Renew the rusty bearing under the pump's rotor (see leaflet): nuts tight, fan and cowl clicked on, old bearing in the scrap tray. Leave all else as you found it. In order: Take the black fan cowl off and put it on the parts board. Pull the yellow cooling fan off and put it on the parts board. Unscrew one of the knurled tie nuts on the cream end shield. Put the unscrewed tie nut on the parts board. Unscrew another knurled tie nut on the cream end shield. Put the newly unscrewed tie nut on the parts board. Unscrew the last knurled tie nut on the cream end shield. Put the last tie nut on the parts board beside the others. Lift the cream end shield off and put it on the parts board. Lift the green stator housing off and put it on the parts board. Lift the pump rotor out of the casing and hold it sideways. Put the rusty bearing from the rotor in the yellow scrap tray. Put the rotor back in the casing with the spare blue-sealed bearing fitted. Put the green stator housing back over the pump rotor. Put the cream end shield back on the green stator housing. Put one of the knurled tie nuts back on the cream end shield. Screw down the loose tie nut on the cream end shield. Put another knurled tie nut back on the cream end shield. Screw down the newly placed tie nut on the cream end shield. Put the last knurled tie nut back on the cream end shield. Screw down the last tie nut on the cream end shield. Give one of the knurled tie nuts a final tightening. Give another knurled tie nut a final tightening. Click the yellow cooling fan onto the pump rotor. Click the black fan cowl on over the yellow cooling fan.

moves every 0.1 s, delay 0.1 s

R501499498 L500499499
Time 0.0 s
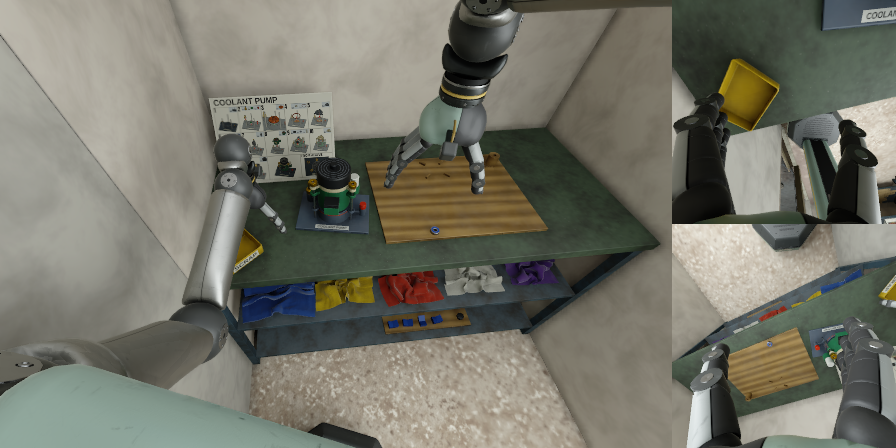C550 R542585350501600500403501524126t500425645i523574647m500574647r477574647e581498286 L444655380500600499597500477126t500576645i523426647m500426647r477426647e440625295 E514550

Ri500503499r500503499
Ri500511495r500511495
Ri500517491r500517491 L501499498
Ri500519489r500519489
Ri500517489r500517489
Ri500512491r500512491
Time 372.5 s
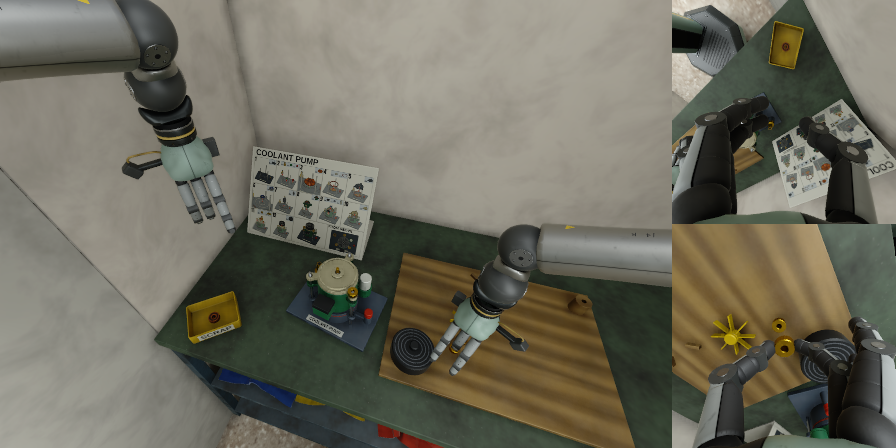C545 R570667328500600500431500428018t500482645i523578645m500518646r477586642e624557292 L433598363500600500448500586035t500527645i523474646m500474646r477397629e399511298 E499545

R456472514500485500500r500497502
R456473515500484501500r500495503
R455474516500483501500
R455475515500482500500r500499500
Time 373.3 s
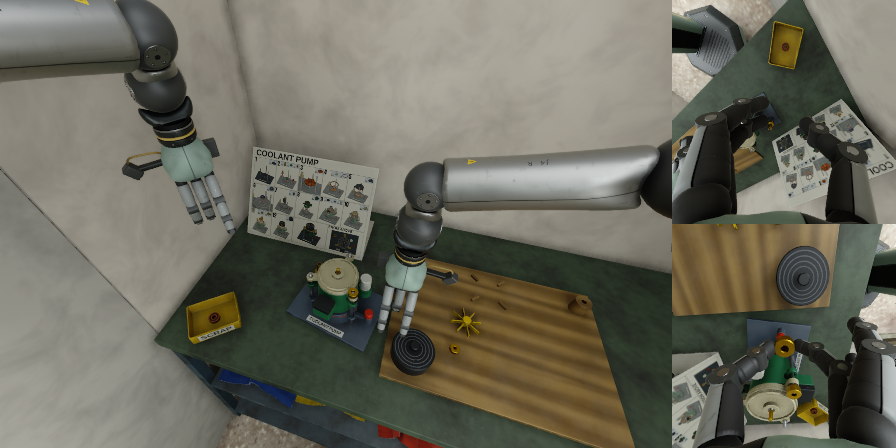C545 R531645342500600500476500403018t500482645i523577645m500518646r477582643e596545314 L434598363500600500448500586035t500527645i523474646m500474646r477397629e399511297 E499545

R453480516500483501500r500496501e450477513
R453481516500484500500e450481510
R453483516501485500500
R452486516501486500500
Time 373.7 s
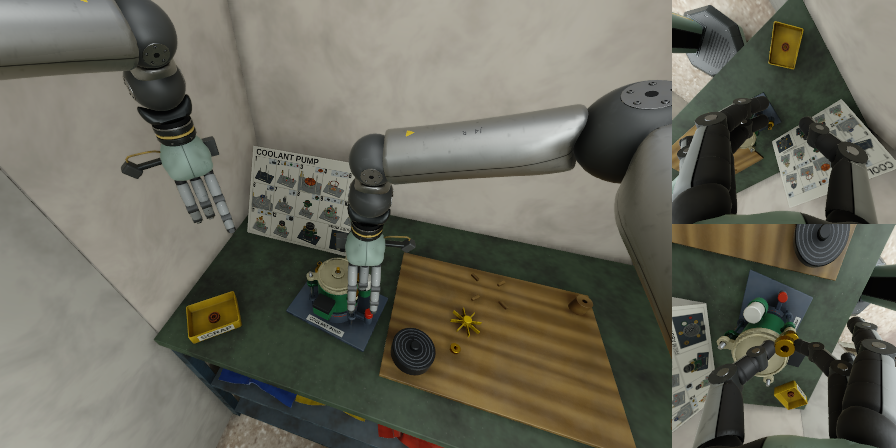C545 R511636349500600500501500400018t500482645i523577645m500518646r477577645e575536320 L434597363500600500448500586035t500527645i523474646m500474646r477397629e399511297 E499545

R452489517500487501500
R454496516500489501500
R459504514500491500500
R470511510500494500500
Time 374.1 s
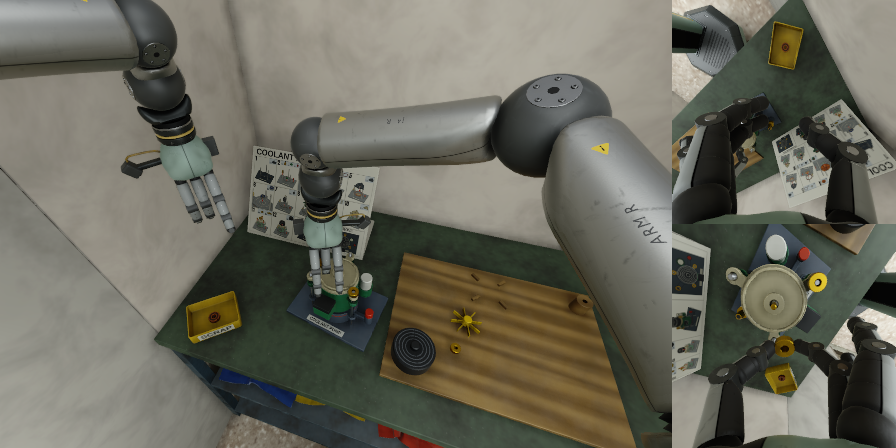C545 R490633357500600499519499402018t500482645i523577645m500518646r477577645e553536321 L434597363500600500448500586035t500527645i523474646m500474646r477397629e400511297 E499545

R483514505501496501500
R495511501
R502505499
R503501499
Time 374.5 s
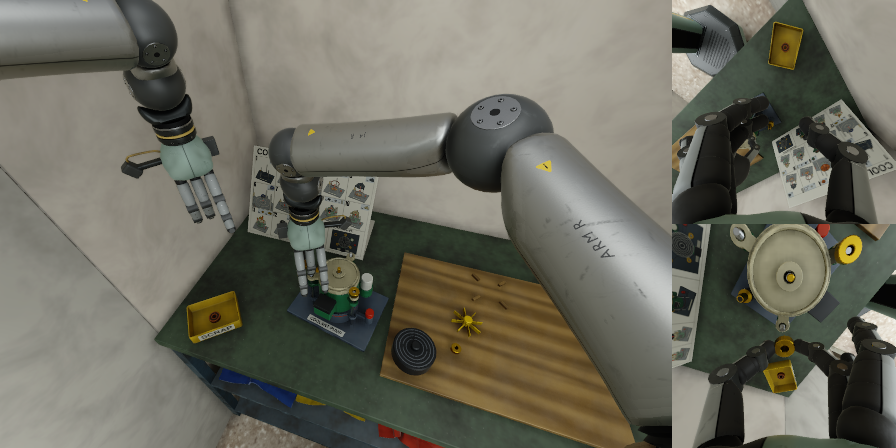C545 R483639359500600500524500403018t500482645i523577645m500518646r477577645e542540320 L434597363500600500448500586035t500527645i523474646m500474646r477397629e400511297 E499545

R501499499500500500500
R500499498
hold
hold
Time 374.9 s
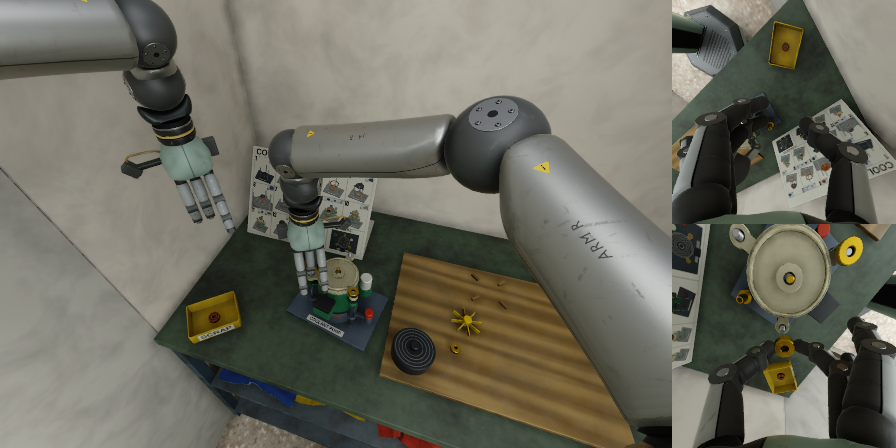C545 R483639359500600500525500403018t500482645i523577645m500518646r477577645e541540320 L434597363500600500448500586035t500527645i523474646m500474646r477397629e400511297 E499545

hold
R504499498
hold
hold
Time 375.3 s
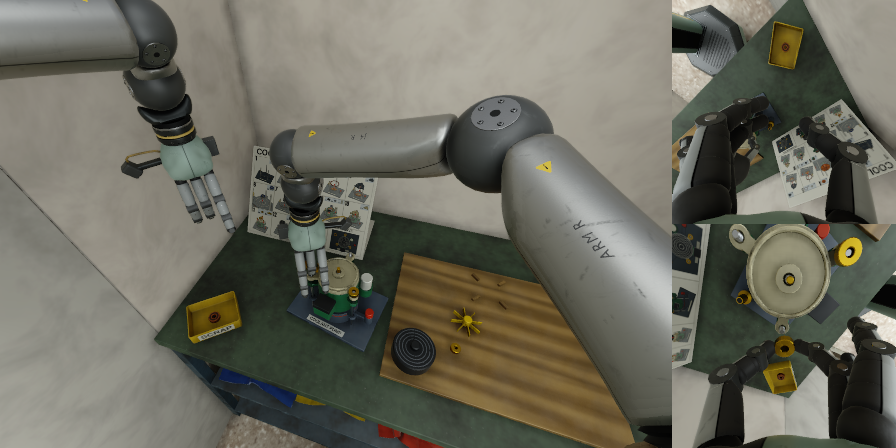C545 R484639359500600500524500403018t500482645i523577645m500518646r477577645e542540320 L434597363500600500448500586035t500527645i523474646m500474646r477397629e400511297 E499545

hold
R501504500
R502510502
R502512501
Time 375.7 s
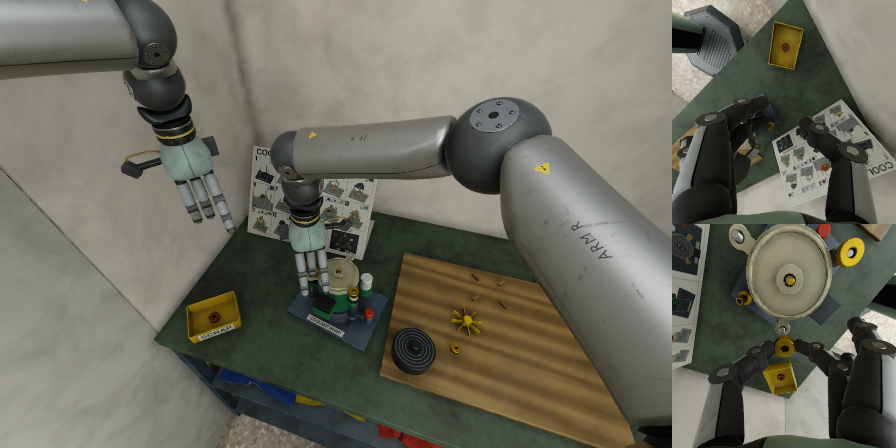C545 R484640360500600500524500403018t500482645i523577645m500518646r477577645e542541320 L434597363500600500448500586035t500527645i523474646m500474646r477397629e400511297 E499545

R501510500
hold
hold
R502499498
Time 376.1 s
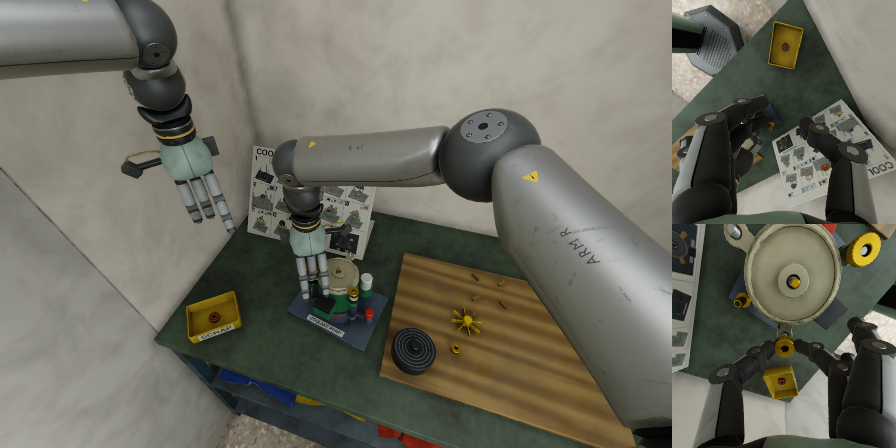C545 R484644360500600500524500403018t500482645i523577645m500518646r477577645e541544320 L434597363500600500448500586035t500527645i523474646m500474646r477397629e400511297 E499545

hold
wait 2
R502500499
R502501498
R501503498
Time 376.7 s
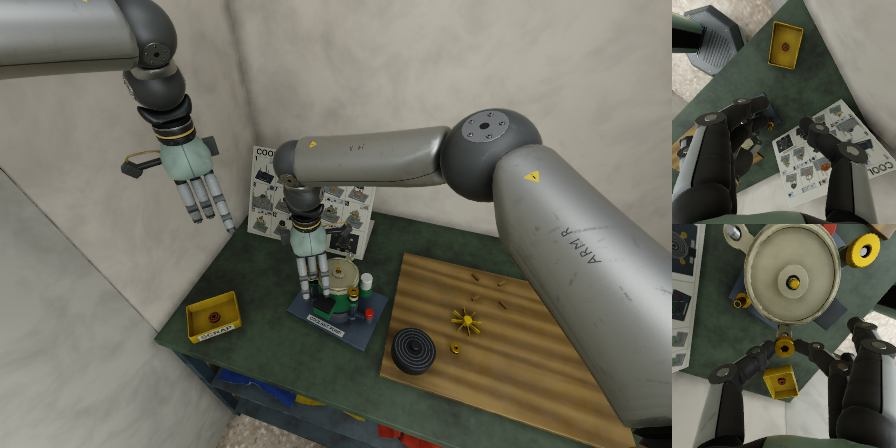C545 R484644360500600500524500403018t500482645i523577645m500518646r477577645e541544320 L434597363500600500448500586035t500527645i523474646m500474646r477397629e400511297 E499545

R501503498
R501503499
R502503499
R502504498
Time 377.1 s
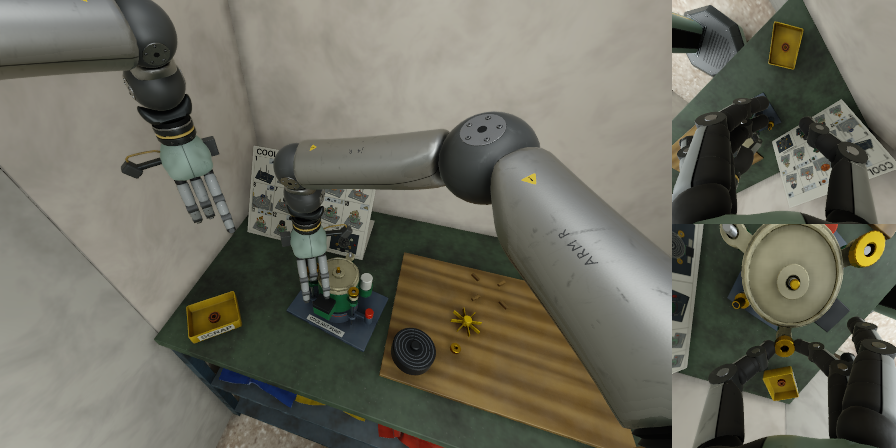C545 R484646360500600500524500403018t500482645i523577645m500518646r477577645e541545321 L434597363500600500448500586035t500527645i523474646m500474646r477397629e400511297 E499545

R502503498
R501499499
R502498498
hold
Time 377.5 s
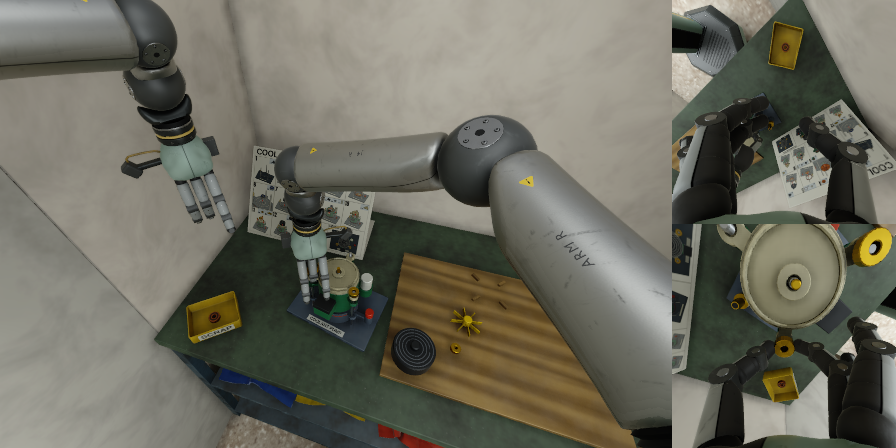C545 R484647360500600500524500403018t500482645i523577645m500517646r477577645e541546321 L434597363500600500448500586035t500527645i523474646m500474646r477397629e400511297 E499545

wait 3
Rt500509497m500487495
Rt500504499m500494498
Rt500499500m500500501
Rm500501500
Rt500499500
Rm500501499
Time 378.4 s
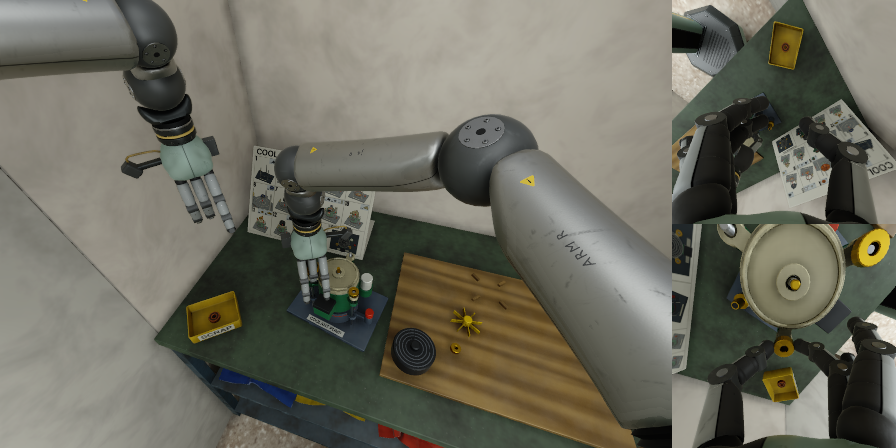C545 R484647360500600500524500403022t500480646i523577645m500519647r477577645e541545321 L434597363500600500448500586035t500527645i523474646m500474646r477397629e400511297 E499545

Rt500498500i500503499m500502500r500503499
R501499499t500496500m500503500
Rt500496499
Rt500498499i500508495m500501500r500509496
Ri500514492r500515491
Ri500514492r500516490
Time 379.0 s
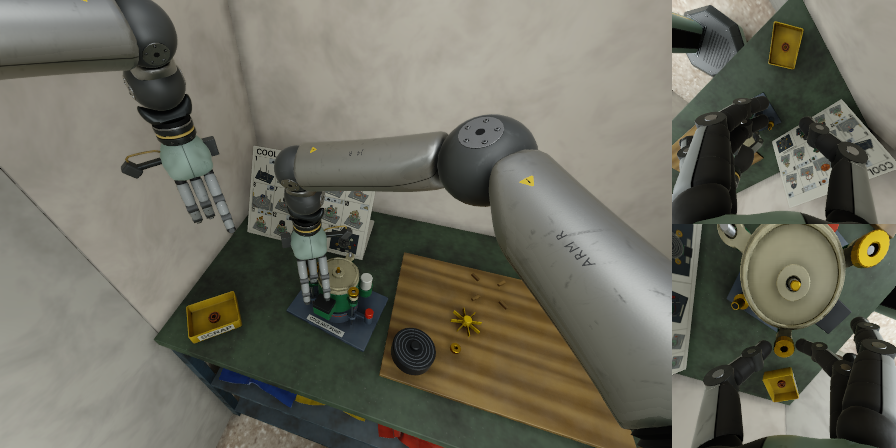C545 R484647360500600500524500403028t500476645i523581644m500521647r477581643e541546321 L434597363500600500448500586035t500527645i523474646m500474646r477397629e400511297 E499545

Rt500501500i500513492r500513491
Ri500510492r500509494
Rr500507495
R501494498
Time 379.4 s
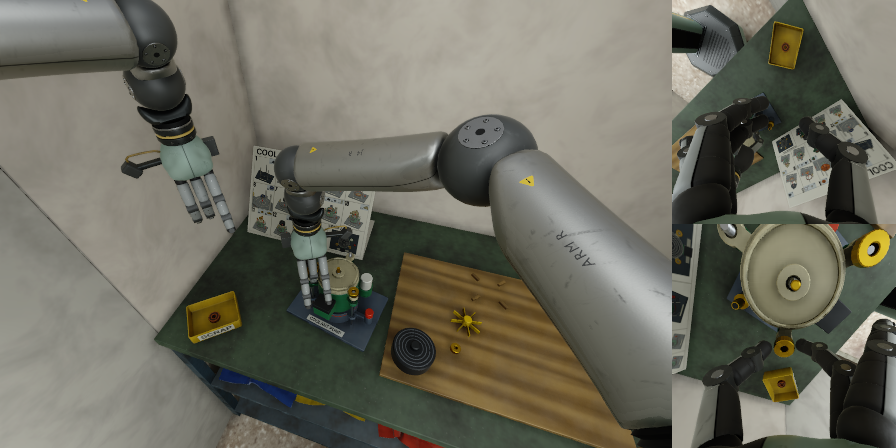C545 R484647360500600500524500403027t500477645i523598633m500521647r477598633e541546321 L434597363500600500448500586035t500527645i523474646m500474646r477397629e400511297 E499545

R501488498i500503498r500502498
R501489498
Ri500504496
R501498498r500503498
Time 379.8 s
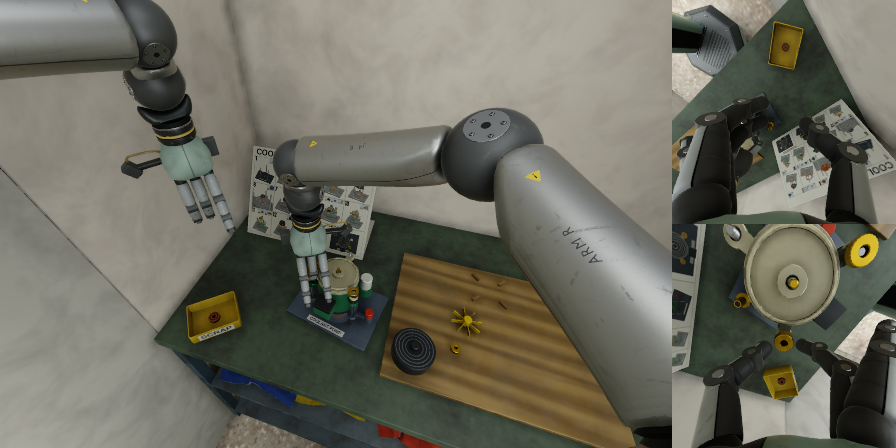C545 R484644360500600500524500403027t500477645i523600632m500521647r477601631e541544321 L434597363500600500448500586035t500527645i523474646m500474646r477397629e400511297 E499545

hold
Rm500499500r500502498
Rt500504500m500496500
Rt500505500m500495500
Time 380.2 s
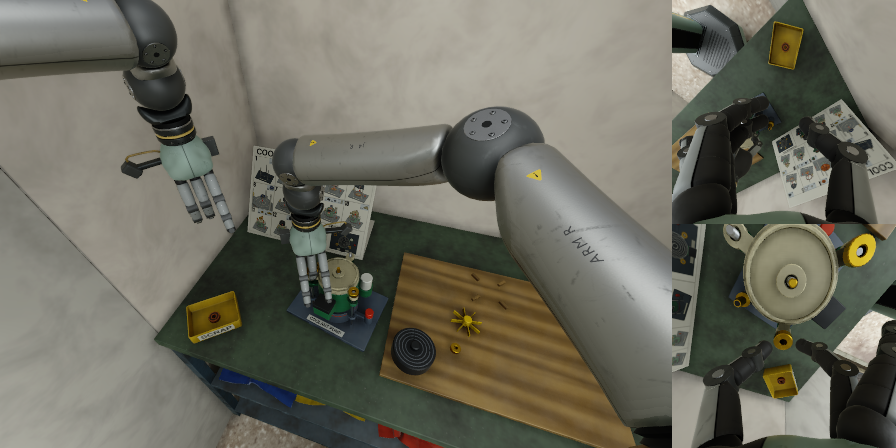C545 R484643360500600500524500403027t500477645i523602629m500521647r477602629e541543320 L434597363500600500448500586035t500527645i523474646m500474646r477397629e400511297 E499545

R501503499
R501507499500501500500t500503499i500499501m500495498r500499501
R501507498500515499500t500500501i500501500m500499500r500500501
R501503499500535499500t500501500m500498500
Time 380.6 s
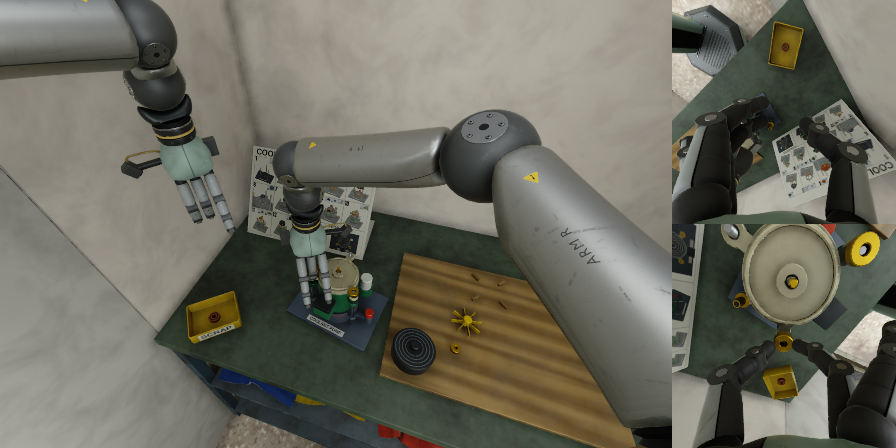C545 R484645360500600500524500403017t500481645i523602629m500516646r477603629e541545321 L434597363500600500448500586035t500527645i523474646m500474646r477397629e400511297 E499545

R502502499500547500500t500504499i500498502m500493498r500498502
R502502499500550500500t500506498i500494505m500491497r500496503e500510500
R502501499500552500500i500494505r500496504
R502501498500552499500i500494505m500490497r500496504e496503499
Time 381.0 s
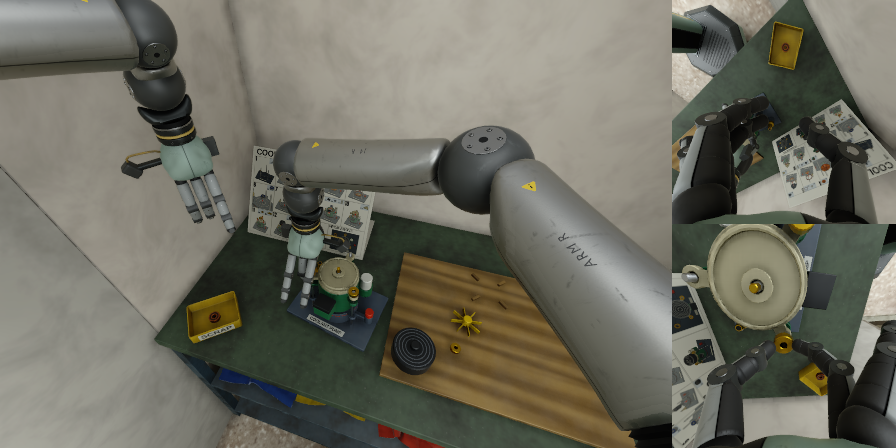C545 R483646360500600500464500407018t500481645i523601631m500517646r477601631e542549321 L434598363500600500448500586035t500527645i523474646m500474646r477397629e400511297 E499545

R502501498499551500500i500494505r500494505e497500499
R501501499499551500500i500494505r500495504e496502499
R501501499500552500500i500496503m500492498r500498502e497503499
R502501499500551499500i500499500e496504500
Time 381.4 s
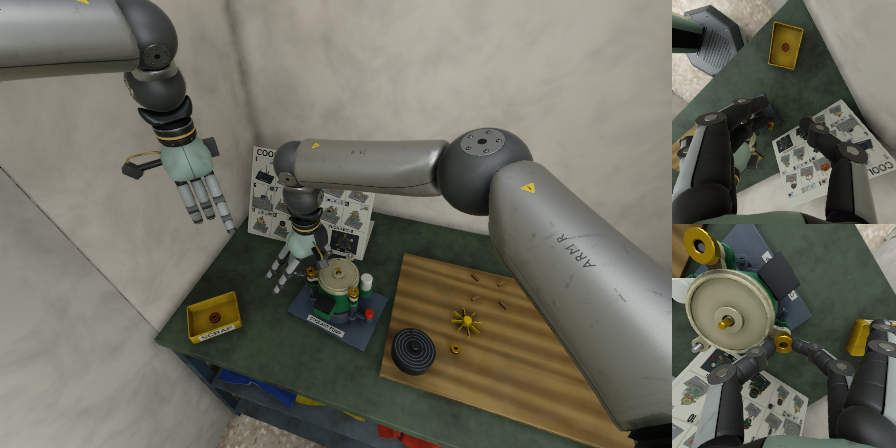C545 R483646360500600500409500458017t500481645i523594636m500516646r477594636e542549321 L434598363500600500448500586035t500527645i523474646m500474646r477397629e400511297 E499545

R502501499500551500500i500502498e496503499
R501501499500551500500e497501500 Le503500503
R502502499500551500500e498503499
R502501499500551500500e499505500
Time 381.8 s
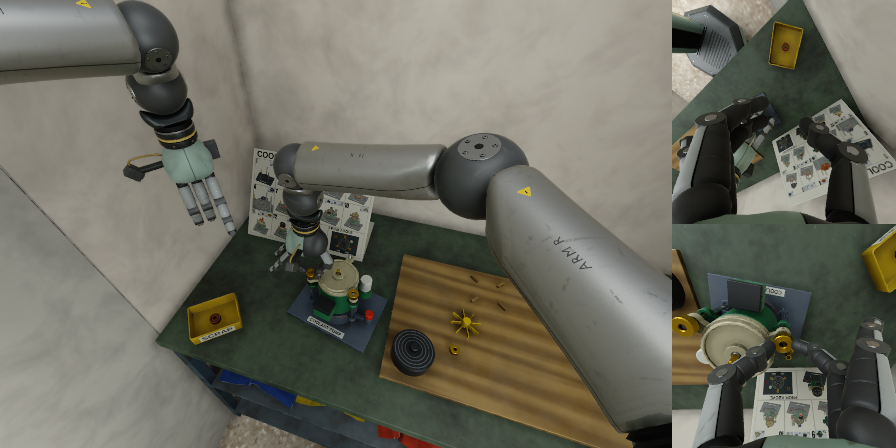C545 R483647360500600500405500532017t500481645i523590639m500516646r477595636e541550321 L434599363500600500448500586035t500527645i523474646m500474646r477397629e399511298 E499545

R502501499499550500500e497500500
R502501499499550500500
R502501499500550500500e500508500
R502501499500551500500
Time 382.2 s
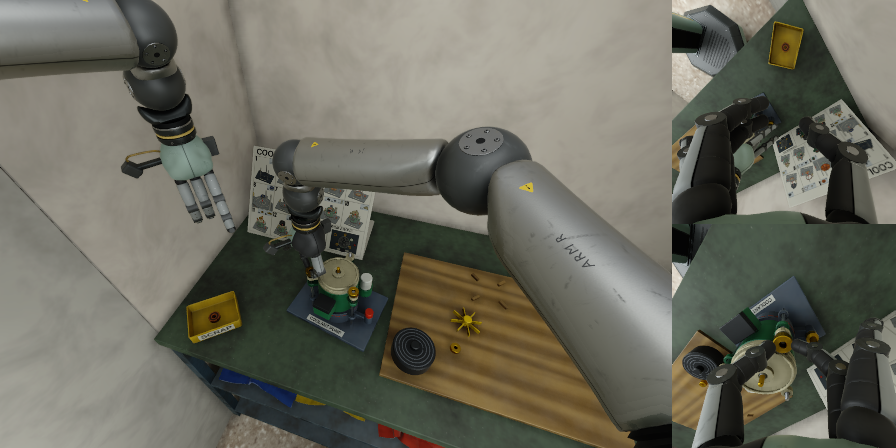C545 R483645360500600500453500588017t500481645i523590639m500516646r477595636e541550321 L434597363500600500448500586035t500527645i523474646m500474646r477397629e400511297 E499545

R502497499500536500500
R501491499500515500500e498492500
R501490499
Rt500499501i500509493m500504501r500504497
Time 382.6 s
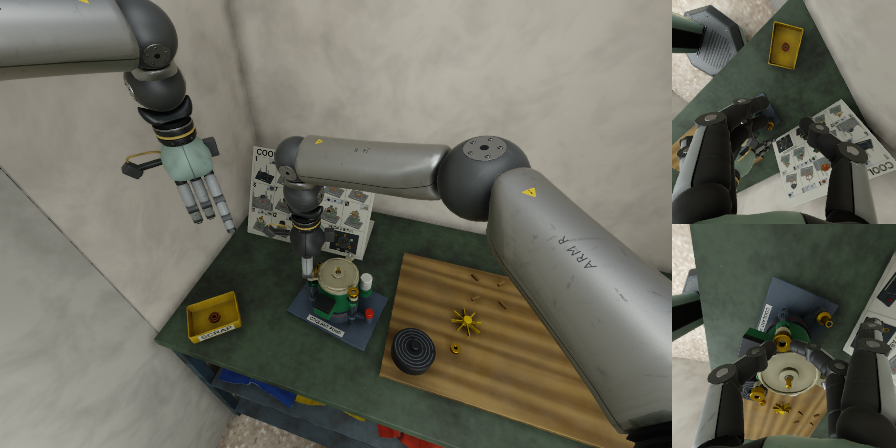C545 R483644360500600500502500600011t500484644i523590639m500512645r477595636e542550321 L434598363500600500448500586035t500527645i523474646m500474646r477397629e400511297 E499545

R501498497500500500500i500510493r500507494
R502499498
Ri500505496
Ri500505495r500504496
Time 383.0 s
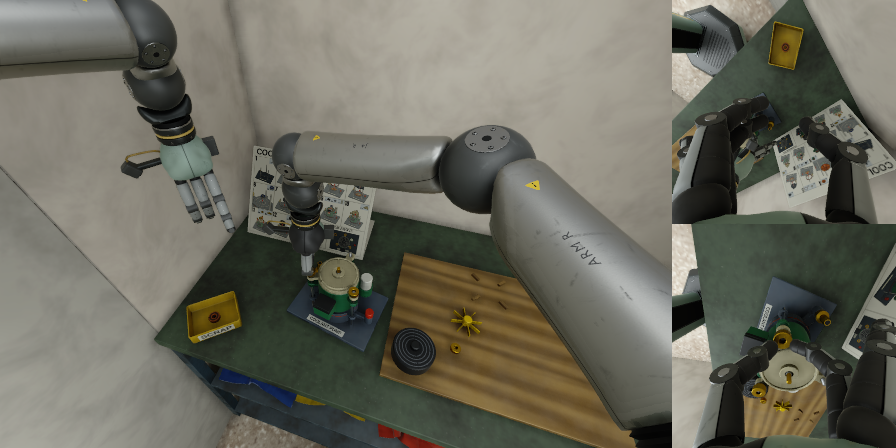C545 R484643360500600500503500600014t500484645i523597634m500515646r477599632e542549321 L434597363500600500448500586035t500527645i523474646m500474646r477397629e400511297 E499545

R501499499500497500500
R500500498500479500500
R500501497500458501500i500502498
R500500497501448501500i500502498
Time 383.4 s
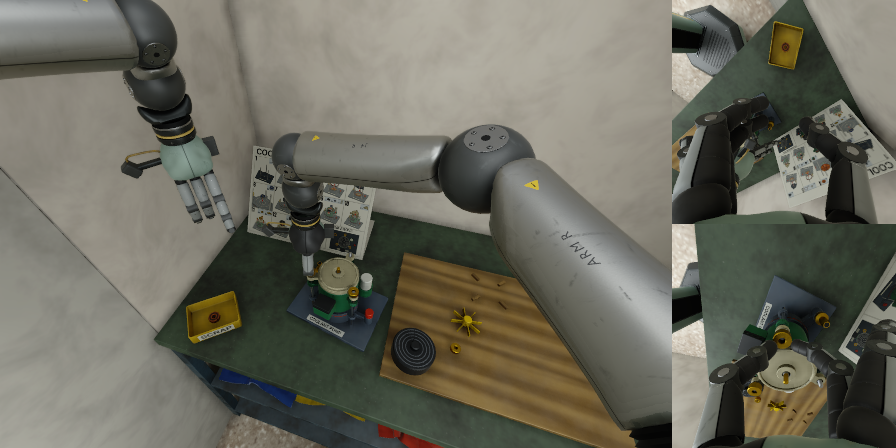C545 R483643360501600500489500599015t500483645i523599633m500516646r477599632e542548321 L434597363500600500448500586035t500527645i523474646m500474646r477397629e400511297 E499545

R501499498501446501500e492485497
R501500498500445500500
R501499498500445500500i500502498
R500499498500445501500
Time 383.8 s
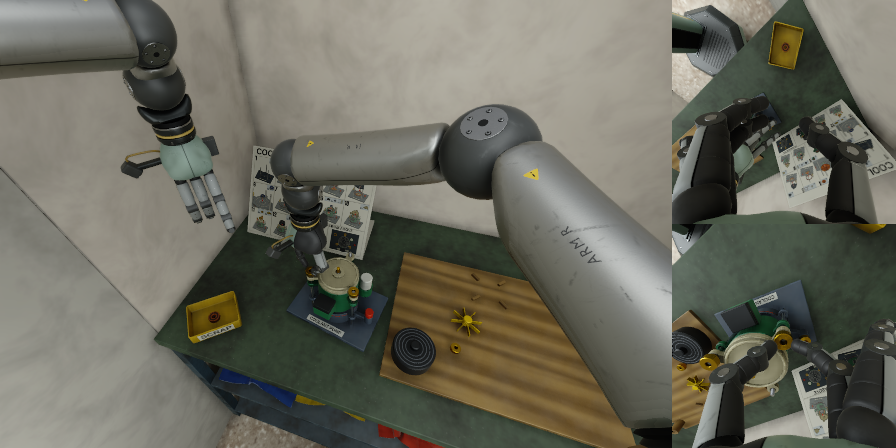C545 R483643360501600500420500561015t500483645i523597634m500516646r477599632e540542320 L434597363500600500448500586035t500527645i523474646m500474646r477397629e400511297 E499545

R501499498501444501500
R502499498501445501500i500504497e495494498
R502499498500446501500e496499499
R501499498500445501500e497502500
